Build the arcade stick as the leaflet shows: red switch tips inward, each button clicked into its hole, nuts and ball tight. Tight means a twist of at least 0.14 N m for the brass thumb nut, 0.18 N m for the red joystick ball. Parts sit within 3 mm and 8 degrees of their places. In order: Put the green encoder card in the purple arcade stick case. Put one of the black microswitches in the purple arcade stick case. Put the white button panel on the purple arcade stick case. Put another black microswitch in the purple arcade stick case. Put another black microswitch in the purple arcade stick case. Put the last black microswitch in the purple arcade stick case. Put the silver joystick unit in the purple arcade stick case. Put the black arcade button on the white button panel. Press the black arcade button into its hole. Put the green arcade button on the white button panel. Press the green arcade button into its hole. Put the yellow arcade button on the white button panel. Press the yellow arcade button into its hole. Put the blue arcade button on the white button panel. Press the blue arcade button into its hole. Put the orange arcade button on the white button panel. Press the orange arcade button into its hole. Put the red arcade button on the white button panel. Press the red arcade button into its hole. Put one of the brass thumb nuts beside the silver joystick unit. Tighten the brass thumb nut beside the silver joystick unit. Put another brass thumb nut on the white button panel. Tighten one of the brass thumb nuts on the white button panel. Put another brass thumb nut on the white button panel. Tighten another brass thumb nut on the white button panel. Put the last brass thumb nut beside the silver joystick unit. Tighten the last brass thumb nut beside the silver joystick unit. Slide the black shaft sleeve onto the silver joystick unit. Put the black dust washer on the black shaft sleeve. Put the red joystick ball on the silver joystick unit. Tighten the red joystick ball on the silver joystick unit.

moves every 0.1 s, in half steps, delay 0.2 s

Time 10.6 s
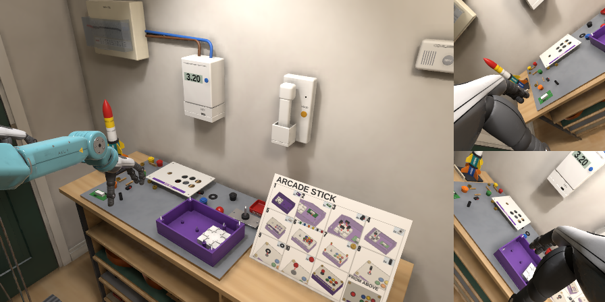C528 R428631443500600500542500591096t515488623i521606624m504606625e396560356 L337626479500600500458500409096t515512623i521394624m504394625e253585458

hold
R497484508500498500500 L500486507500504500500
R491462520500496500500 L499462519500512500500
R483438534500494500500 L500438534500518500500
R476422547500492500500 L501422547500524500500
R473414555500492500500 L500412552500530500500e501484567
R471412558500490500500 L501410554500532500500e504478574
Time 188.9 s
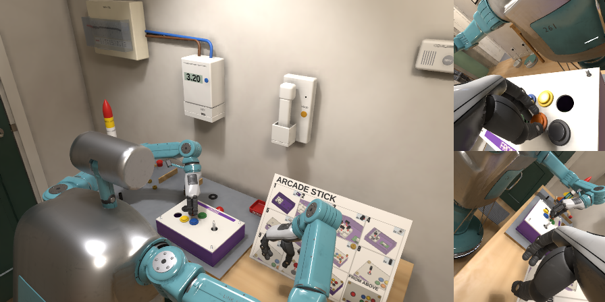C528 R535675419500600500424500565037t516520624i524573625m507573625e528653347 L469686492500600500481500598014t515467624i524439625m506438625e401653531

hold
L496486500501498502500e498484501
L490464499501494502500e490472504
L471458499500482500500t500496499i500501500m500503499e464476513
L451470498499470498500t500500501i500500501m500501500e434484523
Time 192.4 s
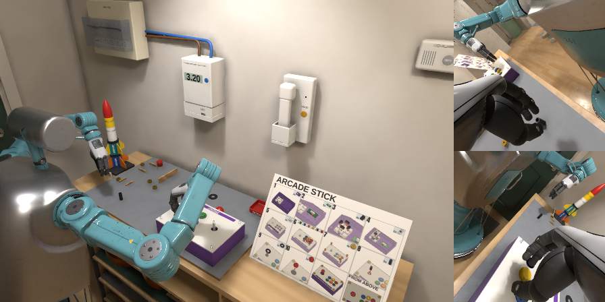C528 R460675474500600500424500565037t516520624i524573625m507573625e453653402 L368675546500600500432500573015t515468624i524438625m506439625e290644592

B500516500
B500507500
hold
hold
hold
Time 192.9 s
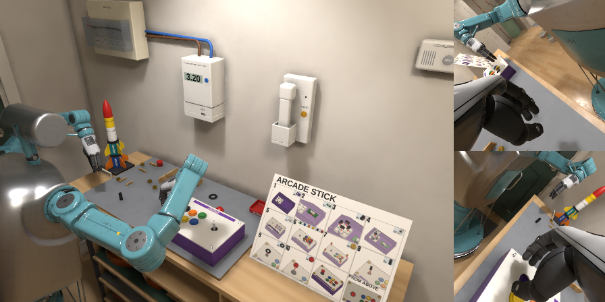C528 R454675479500600500424500565037t516520624i524573625m507573625e447653407 L361675550500600500432500573015t515468624i524438625m506439625e283644597

hold
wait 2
E493501
E470502
E440503
E415504
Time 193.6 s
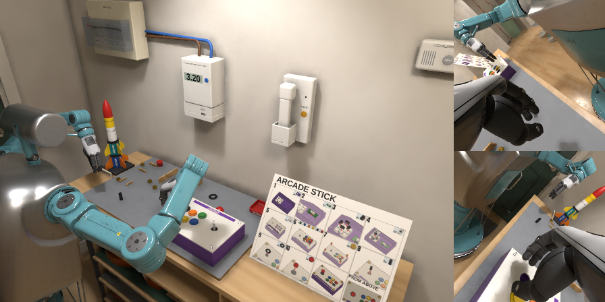C528 R454675479500600500424500565037t516520624i524573625m507573625e447653407 L361675550500600500432500573015t515468624i524438625m506439625e283644597

E407504
E421503
E451502
hold
hold
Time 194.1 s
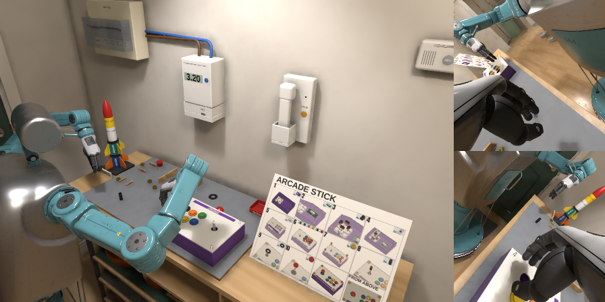C528 R454675479500600500424500565037t516520624i524573625m507573625e447653407 L361675550500600500432500573015t515468624i524438625m506439625e283644597

hold
hold
hold
hold
R492494526500504500500
R484488553500510500500
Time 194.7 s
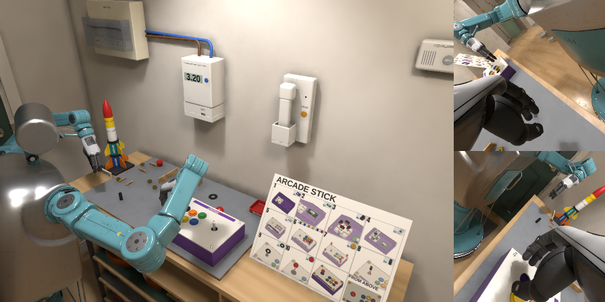C528 R454675479500600500425500566037t516520624i524573625m507573625e447653407 L361675550500600500432500573015t515468624i524438625m506439625e283644597

R476490578500514500500
R470496596500518500500
R470500605500520500500
R469502607500520500500
R468506608503520499500
